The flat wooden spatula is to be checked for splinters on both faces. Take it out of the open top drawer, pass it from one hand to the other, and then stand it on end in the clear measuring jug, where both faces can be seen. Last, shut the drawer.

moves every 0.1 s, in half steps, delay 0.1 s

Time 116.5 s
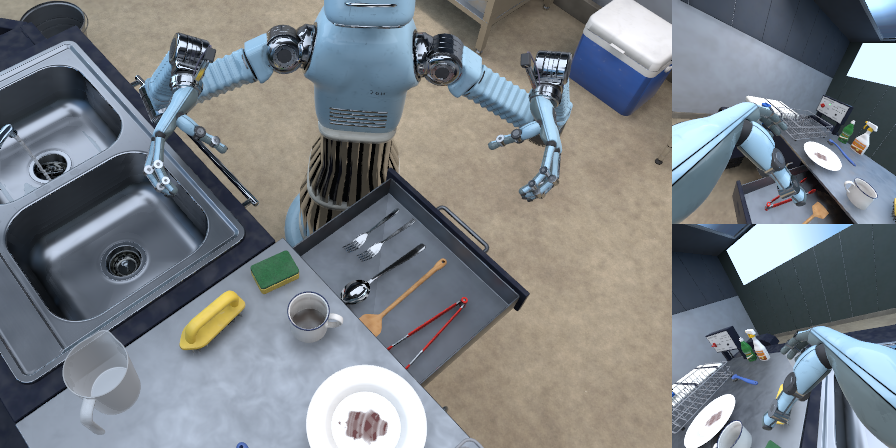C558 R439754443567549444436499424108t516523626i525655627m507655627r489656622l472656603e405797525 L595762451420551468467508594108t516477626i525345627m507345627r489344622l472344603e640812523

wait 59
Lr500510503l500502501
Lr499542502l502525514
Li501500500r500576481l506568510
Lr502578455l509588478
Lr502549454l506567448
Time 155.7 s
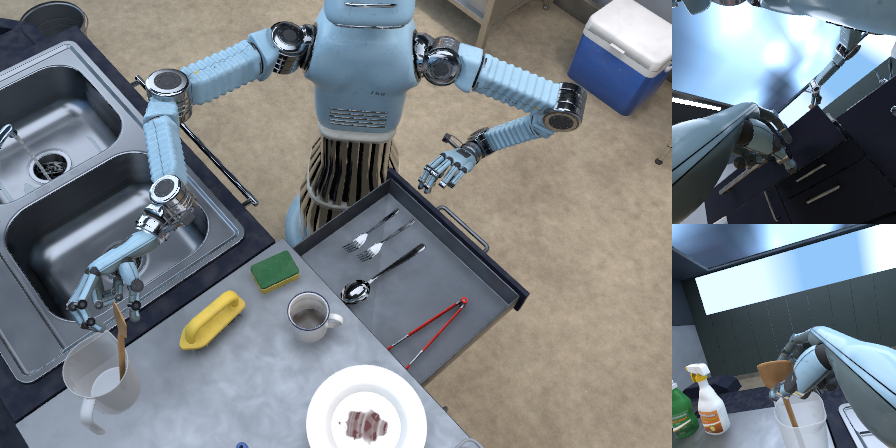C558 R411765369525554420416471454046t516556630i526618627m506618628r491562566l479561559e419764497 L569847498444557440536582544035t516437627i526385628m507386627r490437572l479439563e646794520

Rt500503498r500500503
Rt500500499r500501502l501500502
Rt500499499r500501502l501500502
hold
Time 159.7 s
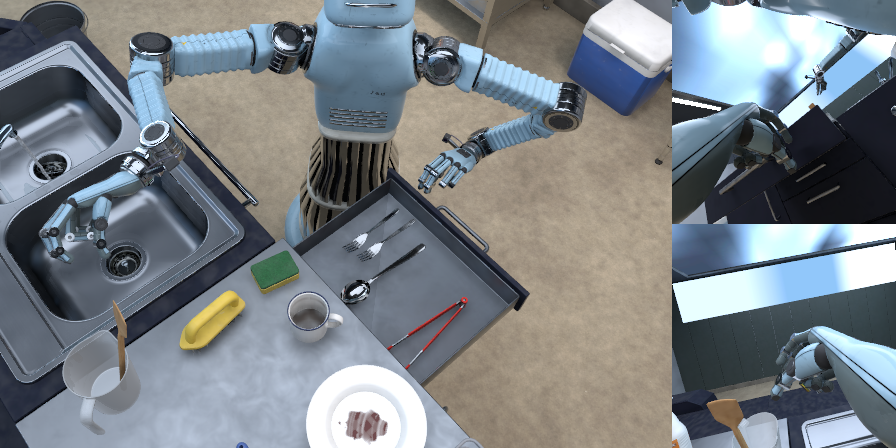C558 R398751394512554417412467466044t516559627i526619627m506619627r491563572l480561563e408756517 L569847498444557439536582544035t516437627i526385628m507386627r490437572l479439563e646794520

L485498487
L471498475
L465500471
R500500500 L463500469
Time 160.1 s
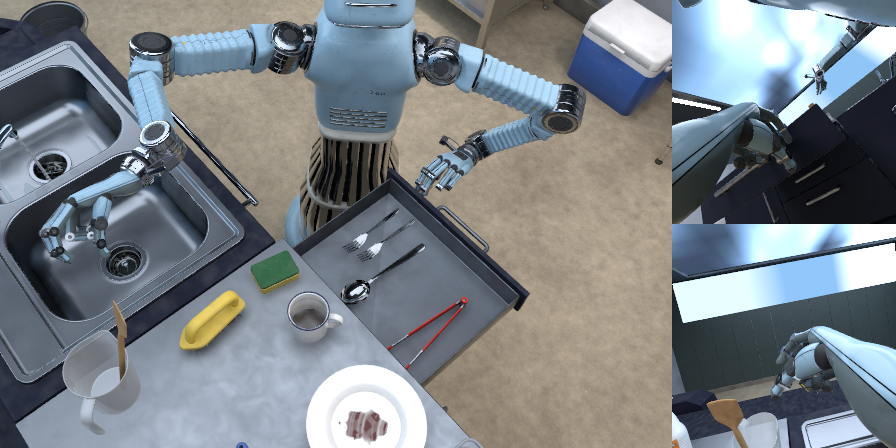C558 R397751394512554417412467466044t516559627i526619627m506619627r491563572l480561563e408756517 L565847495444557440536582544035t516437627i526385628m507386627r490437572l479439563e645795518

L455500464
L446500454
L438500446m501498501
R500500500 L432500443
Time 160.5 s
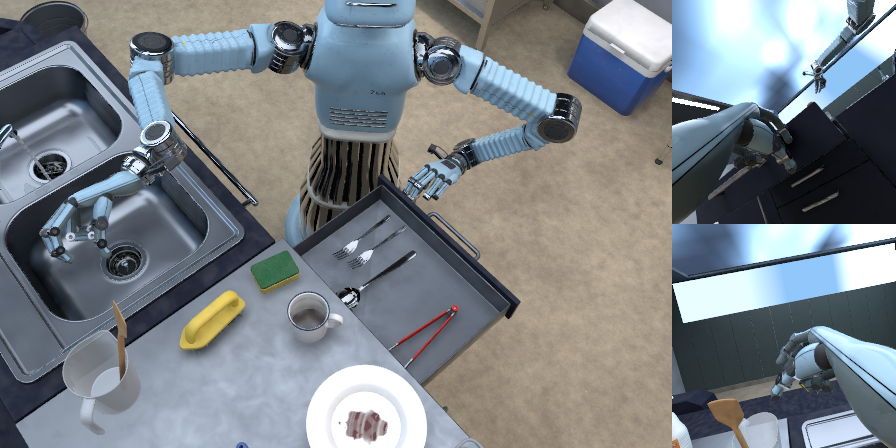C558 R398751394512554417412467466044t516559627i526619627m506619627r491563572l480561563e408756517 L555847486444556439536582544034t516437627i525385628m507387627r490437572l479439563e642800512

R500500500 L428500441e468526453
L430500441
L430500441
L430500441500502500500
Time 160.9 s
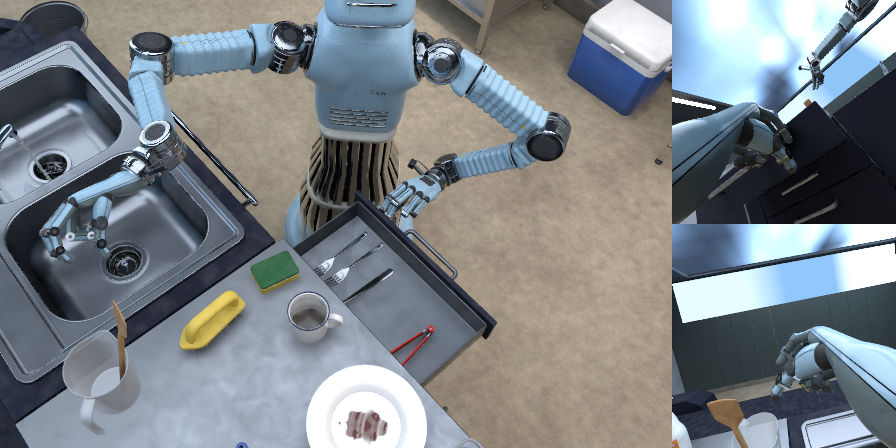C558 R397751394511554417412467466044t516559627i526619627m506619627r491563572l480561563e408756517 L540847472444556439536583544035t516437627i526385628m507386627r490437572l479439563e634807502

L430500441
L430498441m499498501e452520456
L432498441e450516454
L432500441e448516458
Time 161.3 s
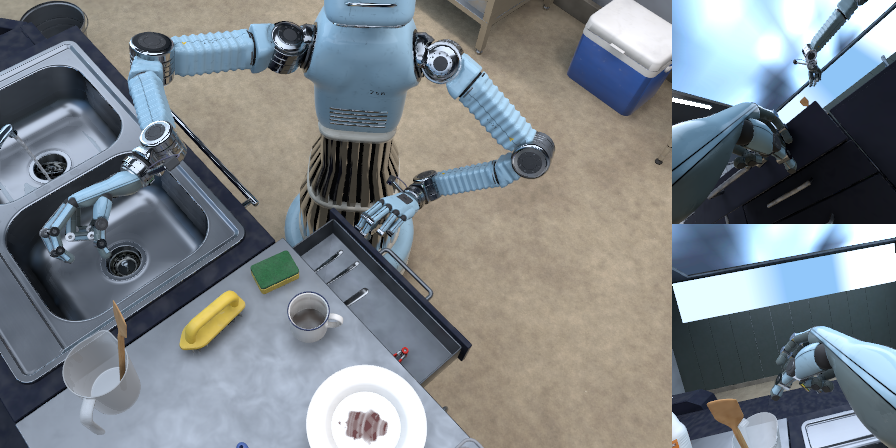C558 R398751394512554417412467466044t516559627i526619627m506619627r491563572l480561563e408756517 L524847459443556440536583543034t516437627i526385628m507386627r490437572l479439563e623812492

L432500441m499497500e446516462
L432500443e447512464
L438500448m500497500
L448498454502500500500
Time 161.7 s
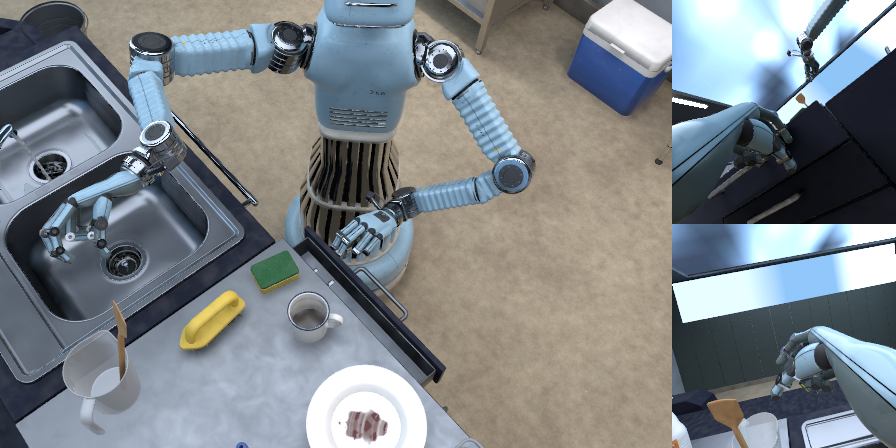C558 R398751394512554417412467466044t516559627i526619627m506619627r491563572l480561563e408756517 L509847446443556440536583543035t516437627i526385628m506385627r490437572l479439563e612815484

L459500464
L467498473
L475500481
L481500485
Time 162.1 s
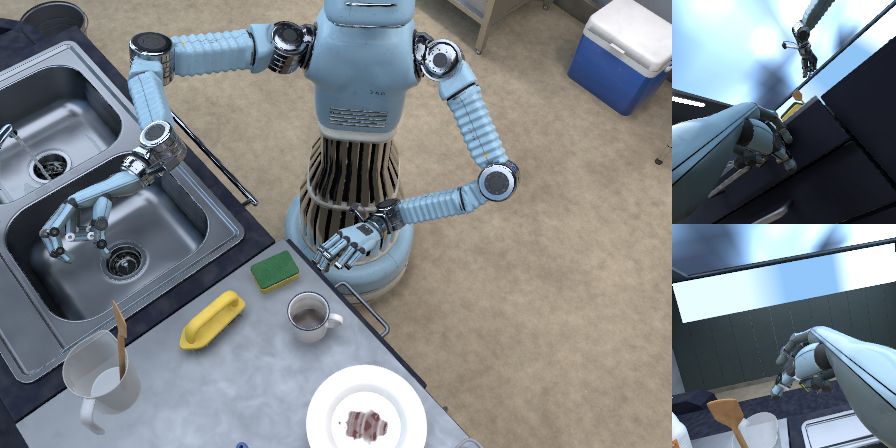C558 R398751394512554417412467466044t516559627i526619627m506619627r491563572l480561563e408756517 L501847438443556440535583544035t516437627i526385628m506385627r490437572l479439563e605817481

L483500487
L486500489m500501500
L488500490
hold
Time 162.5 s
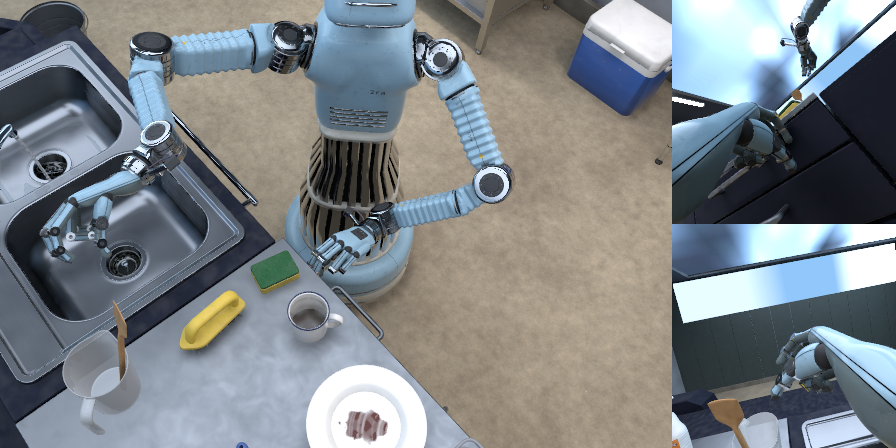C558 R398751394512554417412466466044t516559627i526619627m506619627r491563572l480561563e408756516 L499847436443555439535583543034t516437627i525386627m506386627r490437572l479439563e603817481

L492504492502502498500i500499500m501498501
L492504492
L490504492m501497502
Li500498500
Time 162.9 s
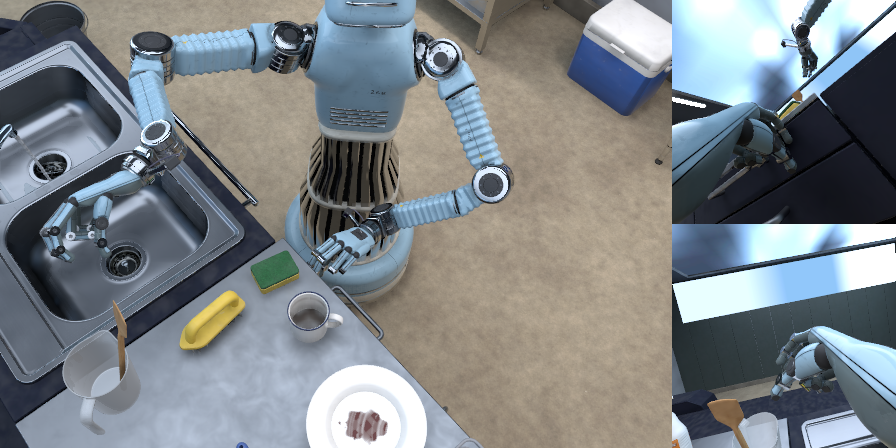C558 R398751394512554417412466466044t516559627i526619627m506619627r491563572l480561563e408756517 L499847436442554439534584543033t516437627i525387627m507388626r490437572l479439563e603818481

Lm501496502
Lm501495502
L490504494
L502504504i501497501e506488496
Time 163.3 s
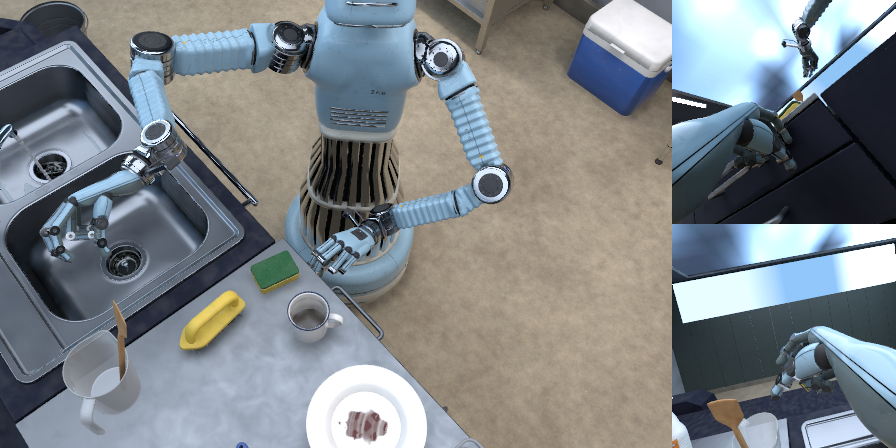C558 R398751394511554417412466466044t516559627i526619627m506619627r491563572l480561563e408756517 L499847436442554439534584543033t516437627i525386627m507387627r490437572l479439563e603818481

L519504519m500495502e522486501
R500500500 L544496538i501500500m500497501e545484512
L562490550i500501499m499501499e559480524
L566484553m500502499e561478528
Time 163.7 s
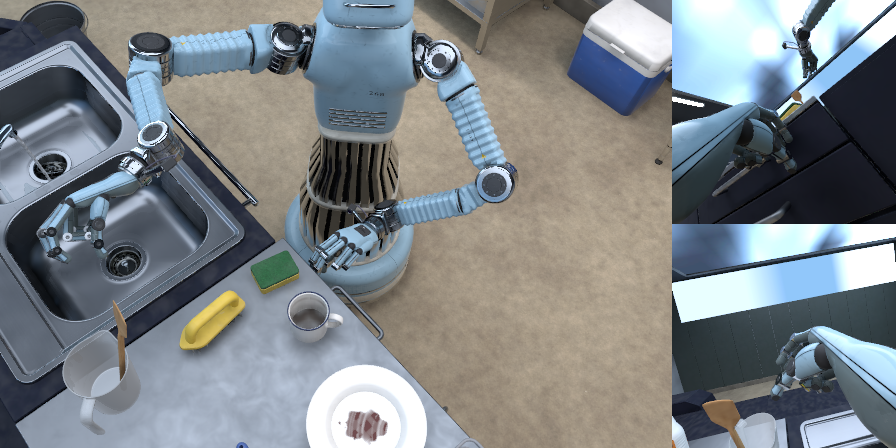C558 R396751395511554417412467466044t516559627i526619627m506619627r491563572l480561563e408756517 L504846442443556440536583543037t516437627i526384628m507382629r490437572l479439563e611815483

L562482550i499501500m500503499e557476528
R498502500 L550484540
L535488531
L519494517
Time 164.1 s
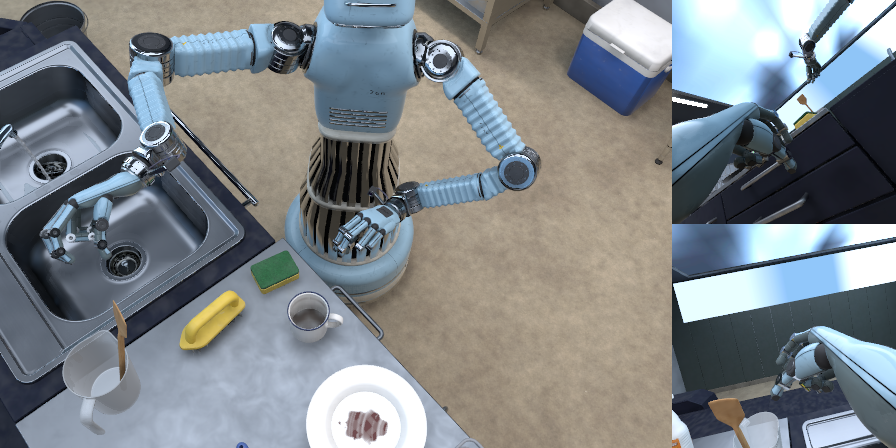C558 R398751394512554417412467466044t516559627i526619627m506619627r491563572l480561563e408756516 L517843452443556440536582544035t516437627i525385627m507385628r490437572l479439563e621810489

L504498506
R498500502
hold
hold
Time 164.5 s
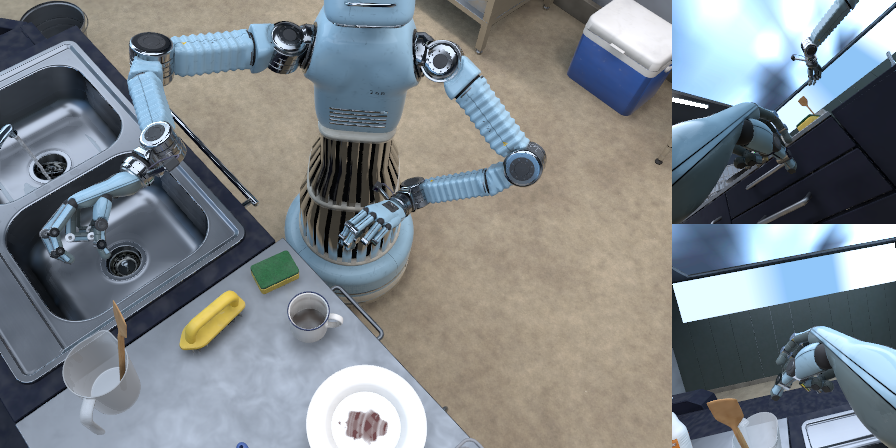C558 R398751394512554417412467466044t516559627i526619627m506619627r491563572l480561563e408756517 L518842453443556440536583544035t516437627i525386627m507385628r490437572l479439563e622810490

hold
hold
hold
hold
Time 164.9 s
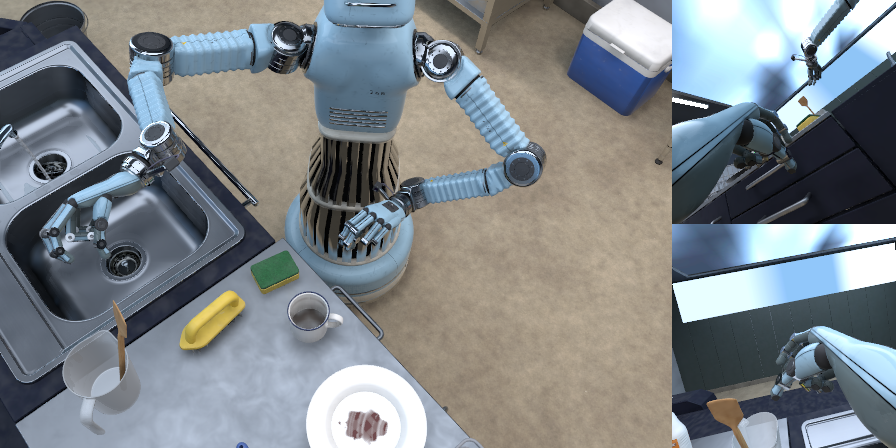C558 R398751394512554417412467466044t516559627i526619627m506619627r491563572l480561563e408756517 L518842453443556440536583544035t516437627i525386627m507385628r490437572l479439563e622810490

hold
hold
hold
hold
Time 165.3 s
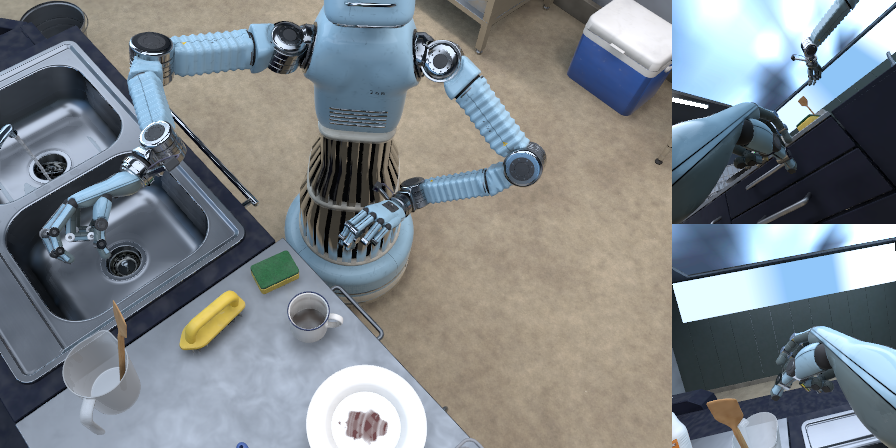C558 R398751394512554417412467466044t516559627i526619627m506619627r491563572l480561563e408756517 L518842453443556440536583544035t516437627i525386627m507385628r490437572l479439563e622810490

hold
hold
hold
hold
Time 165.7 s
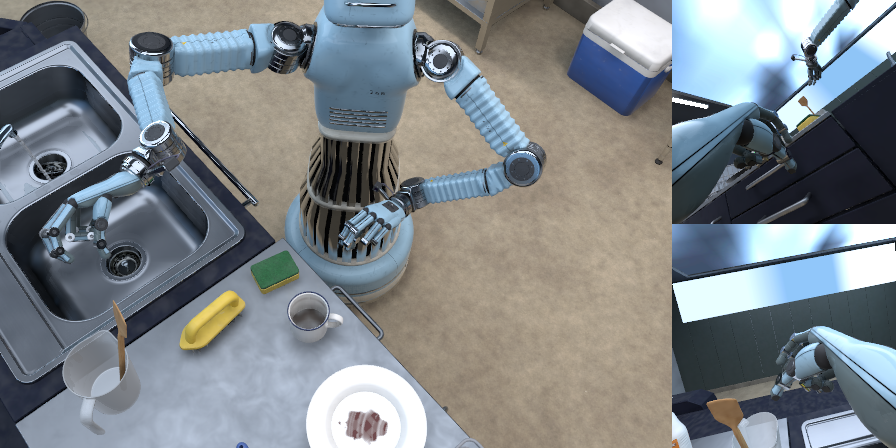C558 R398751394512554417412467466044t516559627i526619627m506619627r491563572l480561563e408756517 L518842453443556440536583544035t516437627i525386627m507385628r490437572l479439563e622810490

hold
hold
hold
hold
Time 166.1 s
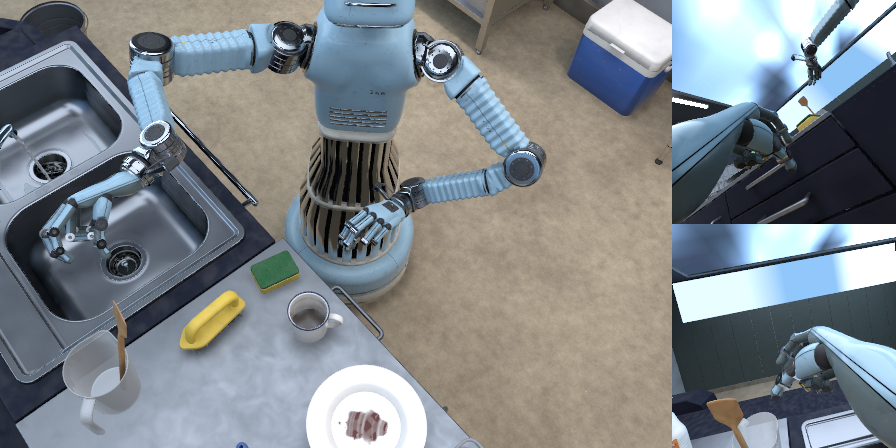C558 R398751394512554417412467466044t516559627i526619627m506619627r491563572l480561563e408756517 L518842453443556440536583544035t516437627i525386627m507385628r490437572l479439563e622810490

hold
hold
hold
hold
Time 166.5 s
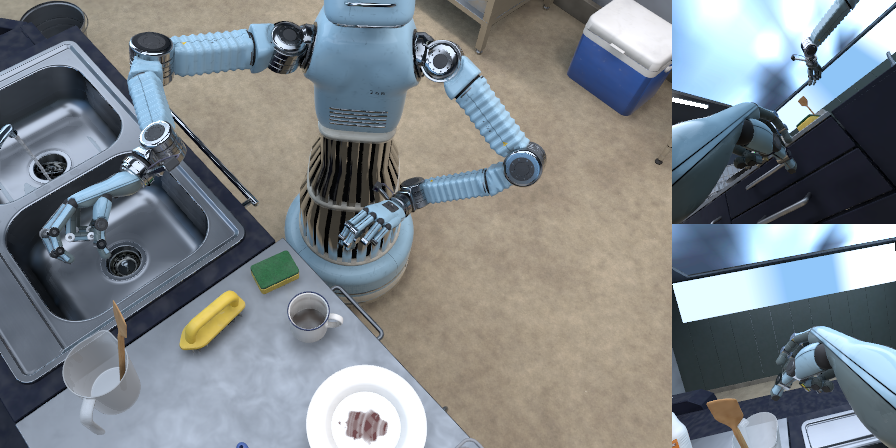C558 R398751394512554417412467466044t516559627i526619627m506619627r491563572l480561563e408756517 L518842453443556440536583544035t516437627i525386627m507385628r490437572l479439563e622810490

done
